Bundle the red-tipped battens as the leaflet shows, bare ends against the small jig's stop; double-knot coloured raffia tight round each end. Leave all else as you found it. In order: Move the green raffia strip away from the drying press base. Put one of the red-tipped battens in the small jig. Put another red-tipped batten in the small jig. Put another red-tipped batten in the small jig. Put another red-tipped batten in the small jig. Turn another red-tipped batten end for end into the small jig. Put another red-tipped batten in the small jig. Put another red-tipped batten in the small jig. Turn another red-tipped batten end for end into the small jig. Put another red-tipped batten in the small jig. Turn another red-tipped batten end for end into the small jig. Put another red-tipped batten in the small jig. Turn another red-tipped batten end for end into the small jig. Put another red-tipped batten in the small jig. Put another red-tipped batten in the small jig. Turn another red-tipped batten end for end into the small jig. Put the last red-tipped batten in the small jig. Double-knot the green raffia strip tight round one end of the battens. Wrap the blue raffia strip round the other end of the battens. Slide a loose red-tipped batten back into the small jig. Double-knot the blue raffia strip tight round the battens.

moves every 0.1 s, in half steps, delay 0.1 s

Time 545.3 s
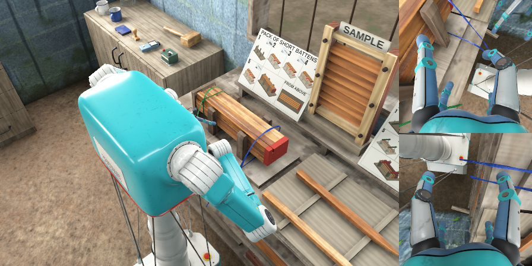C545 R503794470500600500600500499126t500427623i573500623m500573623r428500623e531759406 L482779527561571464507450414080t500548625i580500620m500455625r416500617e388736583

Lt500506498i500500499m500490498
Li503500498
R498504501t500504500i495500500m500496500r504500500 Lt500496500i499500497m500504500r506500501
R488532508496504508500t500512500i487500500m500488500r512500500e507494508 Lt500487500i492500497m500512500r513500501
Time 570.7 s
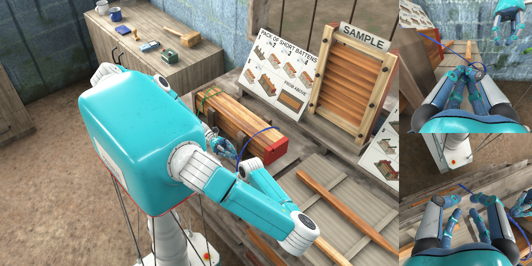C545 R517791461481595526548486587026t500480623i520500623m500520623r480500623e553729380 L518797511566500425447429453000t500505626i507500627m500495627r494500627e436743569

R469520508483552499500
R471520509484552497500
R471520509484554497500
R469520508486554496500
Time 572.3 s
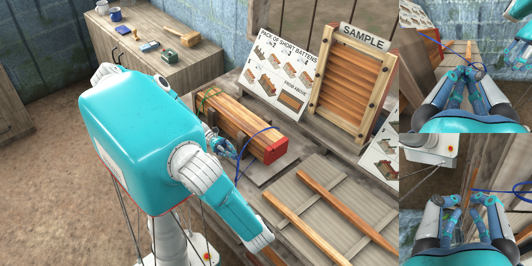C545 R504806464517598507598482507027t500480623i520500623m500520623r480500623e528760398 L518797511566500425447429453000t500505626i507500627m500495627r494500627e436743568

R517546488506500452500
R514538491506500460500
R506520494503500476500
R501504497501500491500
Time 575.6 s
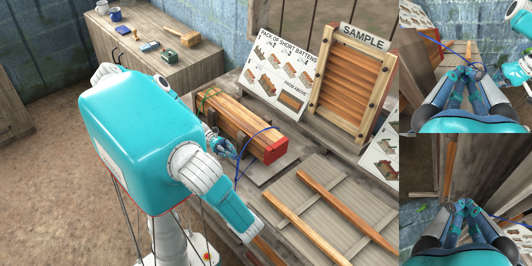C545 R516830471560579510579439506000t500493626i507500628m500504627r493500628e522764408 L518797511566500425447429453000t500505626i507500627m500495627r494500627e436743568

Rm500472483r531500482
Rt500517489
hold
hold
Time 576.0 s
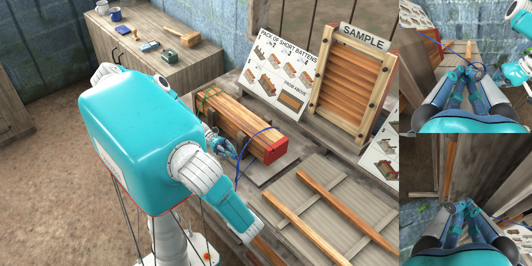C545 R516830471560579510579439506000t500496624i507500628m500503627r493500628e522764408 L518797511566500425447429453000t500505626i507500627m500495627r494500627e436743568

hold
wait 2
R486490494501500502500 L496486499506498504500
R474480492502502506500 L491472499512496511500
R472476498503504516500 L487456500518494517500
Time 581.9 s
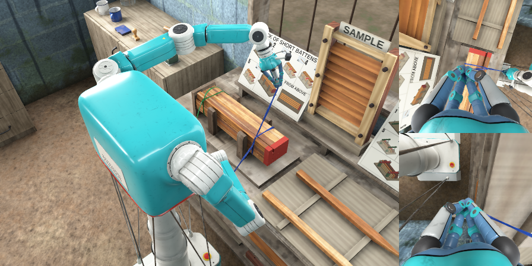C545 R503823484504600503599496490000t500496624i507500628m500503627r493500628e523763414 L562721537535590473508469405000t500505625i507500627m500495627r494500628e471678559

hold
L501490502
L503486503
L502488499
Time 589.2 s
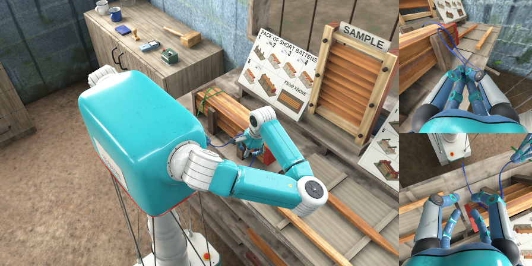C545 R530754480483596521546489588034t500477623i523500623m500523623r476500623e563719404 L489782521587524457485431429000t500504625i507500627m500495627r494500628e379748570

R495496504505546522500 L497458518499510498500
R496496506505544523500 L498458520499510498500
R496498506504544524500 L499458521499510498500
R495498504504544524500 L498460520497508497500
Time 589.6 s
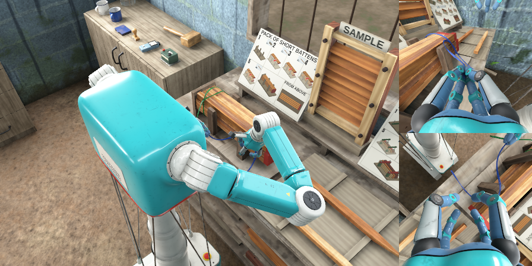C545 R530754482477592531572495569034t500476623i523500623m500523623r476500623e561723398 L489775525585523452479431431000t500504625i507500627m500495627r494500628e382738580

R495496504504544526500 L497462518499508496500
R495496504503542528500 L499474509499506498500
R497498505501542529500
R497498505501542529500 L500498500
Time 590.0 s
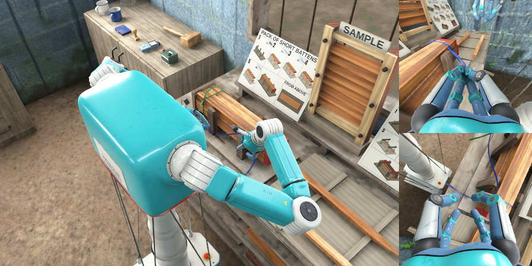C545 R528753483471586542590510542034t500476623i523500623m500523623r476500623e558728393 L489768529582521447474431433000t500504625i507500627m500495627r494500628e385728587

R495496504501540529500
R493496504502540531500
R496498506502540531500
R496498506502538533500
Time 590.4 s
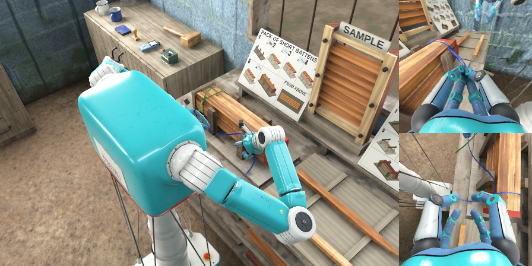C545 R528753485467578553594531512034t500476623i523500623m500523623r476500623e554733388 L489768529582521447474431433000t500504625i507500627m500495627r494500628e385728587

R496496506502534531500
R496496501500522519500
hold
hold
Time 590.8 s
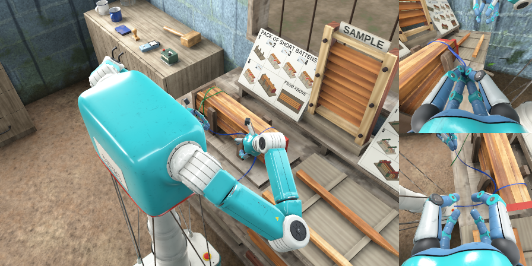C545 R527753486466571562586550490034t500476623i523500623m500523623r476500623e549738385 L489768529582521447474431433000t500504625i507500627m500495627r494500628e385728587

hold
R498504513500500515500 L504474505503504503500
R498510526500502527500 L510452511504506507500
R500512532500502532500 L513450515505506509500
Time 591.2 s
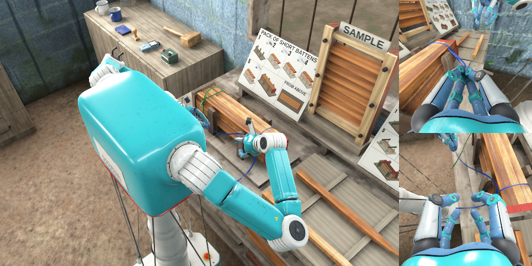C545 R527753488461568562582556490034t500476623i523500623m500523623r476500623e549739386 L489764530581523446474431432000t500504625i507500627m500495627r494500628e386726588

R500510532500502532500 L510460511504506507500
R499510530500502532500 L504474505503504503500
R497510530500502532500
R497510530500502532500 L499496498
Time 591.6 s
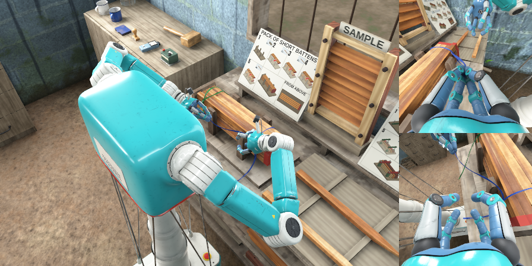C545 R527756495447557563566574489034t500476623i523500623m500524623r476500623e547744391 L491758531578527444475432431000t500504625i507500627m500495627r494500628e391714593

R499510530500502534500
R499510530502502533500
R497510530502502531500
R497510530500502532500
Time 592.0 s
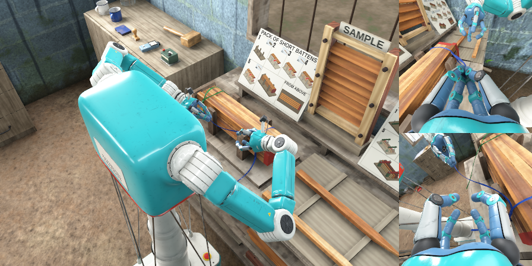C545 R526759502435541564545588489034t500476623i523500623m500524623r476500623e543749398 L491758531578527444475432431000t500504625i507500627m500495627r494500628e391714593

R497510530500502532500
R498510528500502527500
R499508521499502523500
R498504513
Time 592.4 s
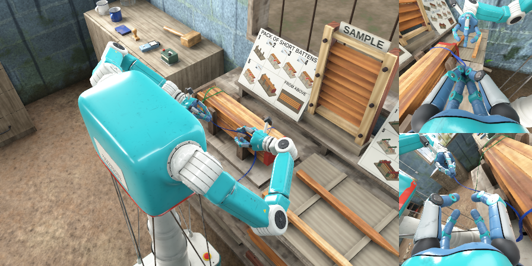C545 R526761508429526565524596489034t500476623i523500623m500524623r476500623e539753405 L491758531578527444475432431000t500504625i507500627m500495627r494500628e392714593

R499498504499500504500
hold
R499498498
R497498499
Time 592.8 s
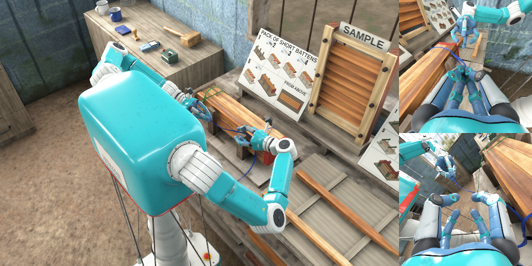C545 R526761509428523565520597488034t500476623i523500623m500524623r476500623e538754408 L491758531578527444475432431000t500504625i507500627m500495627r494500628e392714593

R496500508490492501500
R495502518480484504500
R495502525477480505500
R493502525477480505500
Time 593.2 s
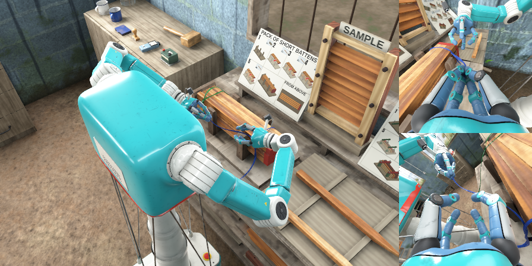C545 R525762511424526559519597482034t500476623i523500623m500524623r476500623e541752412 L491758531578527444475432431000t500504625i507500627m500495627r494500628e392714593

R493500525477480505500
R493504523477482505500
R492510526478484505500
R490520526484488503500
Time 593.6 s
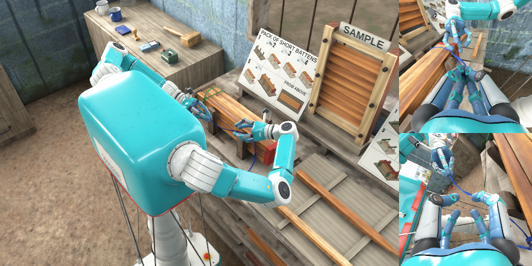C545 R524764517414531540518593467034t500476623i523500623m500524623r476500623e545745426 L491758531578527444475432431000t500504625i507500627m500495627r494500628e391714593

R485528526492494501500
R484532522
R489520512500500500500
hold
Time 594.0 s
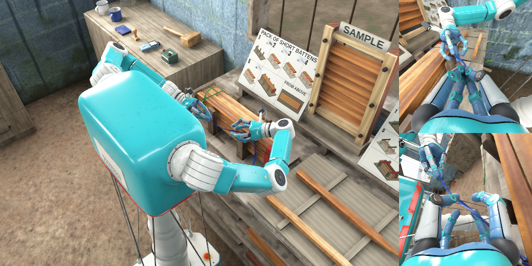C545 R521770522412532534518591462034t500476623i523500623m500524623r476500623e543743436 L491758531578527444475432431000t500504625i507500627m500495627r494500628e391714593

hold
hold
R499498498t500506500i495500500m500495500r505500500
hold
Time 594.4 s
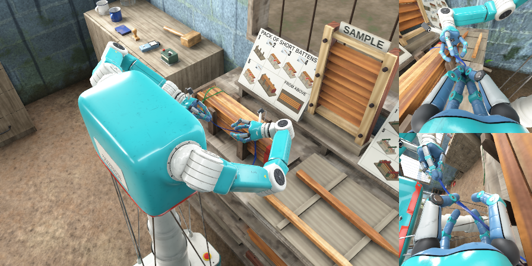C545 R521770522412532534518591462034t500477623i523500623m500523623r476500623e542743437 L491758531578527444475432431000t500504625i507500627m500495627r494500628e392714593

Rt500506500i495500500m500494500r505500500
Rt500506500i495500500m500494500r505500500
Rt500506500i495500500m500494500r505500500
Rt500506500i495500500m500494500r505500500
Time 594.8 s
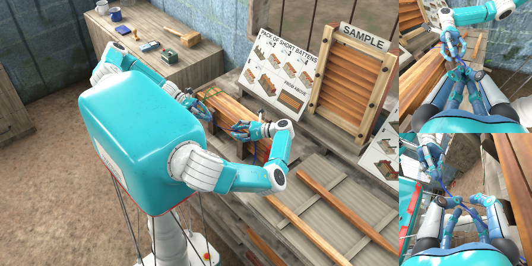C545 R521770522412532534518591462021t500483624i518500623m500518624r481500623e542743437 L491758531578527444475432431000t500504625i507500627m500495627r494500628e392714593

Rt500506500i495500500m500494500r506500500
Rt500506500i495500500m500494500r506500500
Rt500506500i494500500m500494500r506500500
Rt500506499i494500499m500494499r506500499
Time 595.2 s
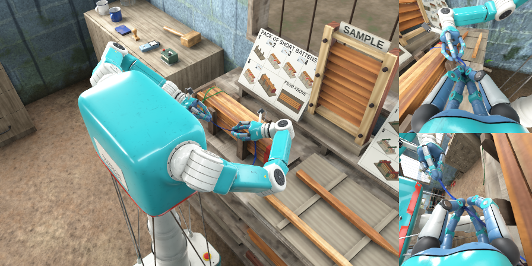C545 R521770522412532535518591462006t500492624i512500624m500511624r488500624e542743437 L491758531578527444475432431000t500504625i507500627m500495627r494500628e392714593

Rt500506499i494500499m500493499r506500499
Rt500507499i494500499m500493501r507500499
Rt500507499m500493502r507500499
Rt500505499i492500501m500491500r509500501
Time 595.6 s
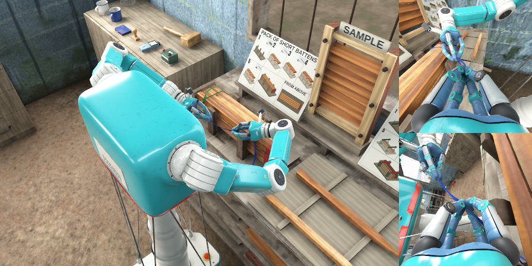C545 R521770522412532535518591462000t500494625i509500624m500507626r490500625e542743437 L491758531578527444475432431000t500504625i507500627m500495627r494500628e392714593

Rt500503498i491500501r511500500
Ri489500499r507500498
Rt500512494i487500491m500486494r513500492
Rt500517491i479500484m500478488r521500486
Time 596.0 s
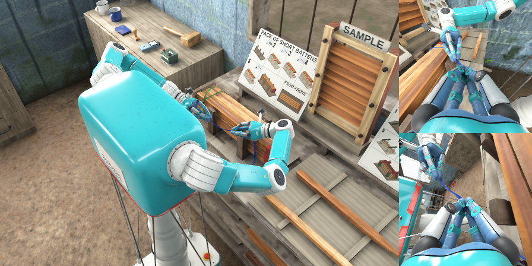C545 R521770522412532534518591462000t500493626i508500629m500505628r493500628e542743437 L491758531578527444475432431000t500504625i507500627m500495627r494500628e392714593

Rt500521488i474500479m500471483r527500481
hold
Ri475500482
hold
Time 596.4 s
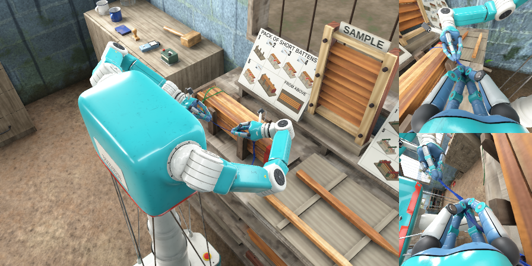C545 R521770522412532535518591462000t500496625i507500626m500504627r493500627e542743437 L491758531578527444475432431000t500504625i507500627m500495627r494500628e392714593

hold
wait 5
Lt500485490i476500485m500525486r527500485
Lt500497495i491500492m500509494r511500493
Lt500512498i509500497m500489498r491500496
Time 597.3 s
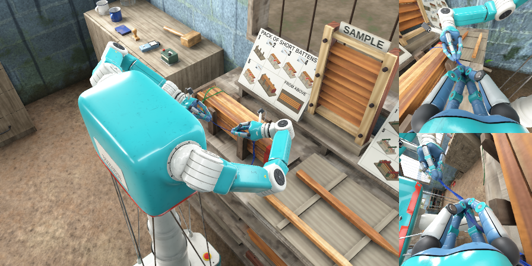C545 R521770522412532534518591462000t500496625i507500626m500504627r493500627e542743437 L491758531578527444475432431000t500504625i507500627m500495627r494500628e392714593

Lt500516500i516500498m500481498r486500496
Lt500518500i516500497m500477497r480500495
Lt500510500i511500499m500486497r486500498
Lt500503499i504500499m500495498r493500499
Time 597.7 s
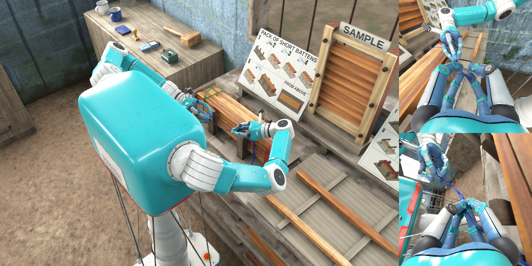C545 R521770522412532534518591462000t500496625i507500626m500504627r493500627e542743437 L491758531578527444475432431023t500519624i518500624m500482625r484500623e392714593

Lm500501499r499500501
hold
hold
hold
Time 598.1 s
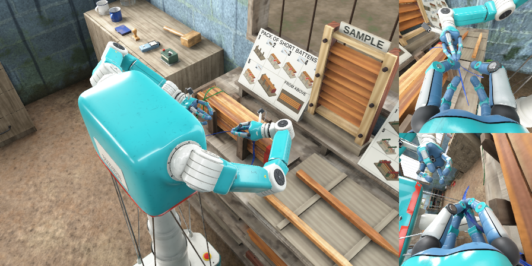C545 R521770522412532534518591462000t500496625i507500626m500504627r493500627e542743437 L491758531578527444475432431031t500522623i522500623m500477623r478500623e392714593

hold
hold
hold
hold
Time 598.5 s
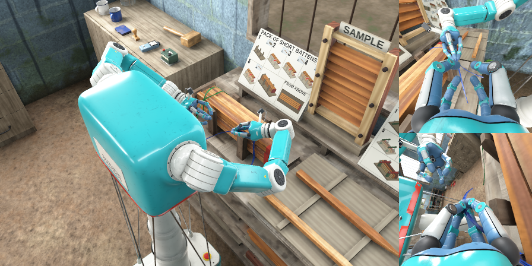C545 R521770522412532534518591462000t500496625i507500626m500504627r493500627e542743437 L491758531578527444475432431031t500522623i522500623m500478623r478500623e392714593

hold
hold
hold
hold
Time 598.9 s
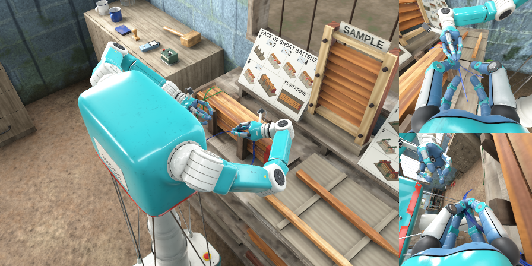C545 R521770522412532535518591462000t500496625i507500626m500504627r493500627e542743437 L491758531578527444475432431031t500522623i522500623m500478623r478500623e391714593

R503488484511516496500 L475488519506502500500t500508500i508500500m500492500r492500500
R509480468522530491500 L455480536515504500500t500513500i513500500m500487500r487500500
R510482459528534489500 L467482529528506497500
R511488463530534488500 L493490519543510497500
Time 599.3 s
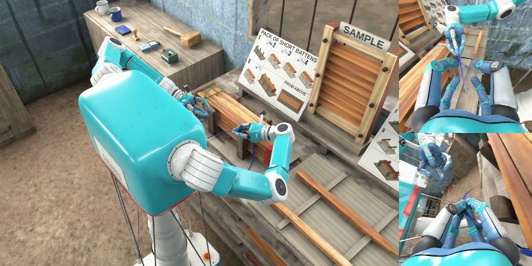C545 R522769521416532543517592466000t500496625i507500626m500504627r493500627e542748426 L488757535578529444474434429037t500526623i525500623m500475623r475500623e388707595

R513496469529534486500 L510496518549510497500t500502500m500497500
R514500470529534484500 L514496517551510496500
R510500472524530484500 L513496515550510499500
R507500477520524485500 L513498515549508503500
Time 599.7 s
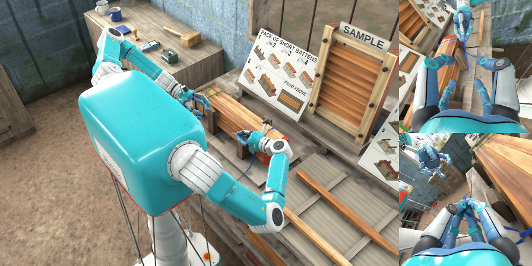C545 R526768513436527572522596483000t500496625i507500626m500504627r493500627e536756406 L487755540575546452466465413056t500535623i535500623m500465623r466500623e391697597

R505500488512514492500e479512475 L526504521542502518500e561452508
Re491506490 L537512530534494533500e590440505
R500498500 L542518533528488541500e606432497
L542518533524484543500e611432487
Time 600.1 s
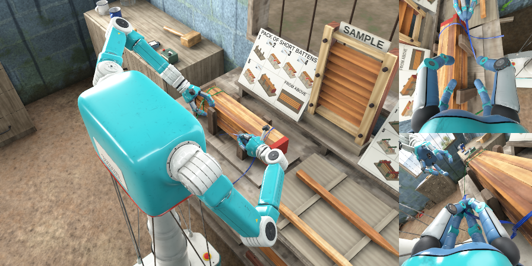C545 R527768510447524581528596489000t500496625i507500626m500504627r493500627e531759399 L493757545567567468466489406056t500535623i535500623m500465623r465500623e404687598

L540518533523482545500e614438476
L540518533523482545500e616450463
L542518533522484543500
L544518532522484543500
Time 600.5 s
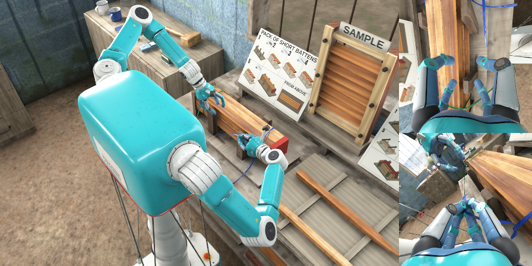C545 R527768510447524581527596489000t500496625i507500626m500504627r493500627e531759399 L500762553546588487479497402056t500535623i535500623m500465623r465500623e429674592

L539518529521484539500
L531514524517486534500
L517506513511492520500
L505500503
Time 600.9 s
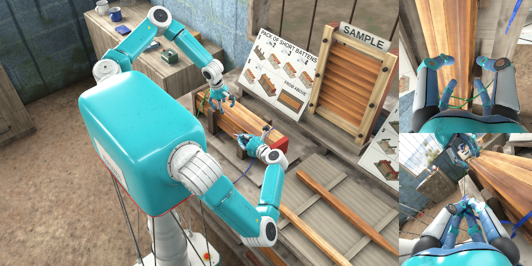C545 R527768510447524581527596489000t500496625i507500626m500504627r493500627e531759399 L508767560518598506489508401056t500535623i535500623m500465623r465500623e448672582

hold
L497498499500500500500
hold
hold
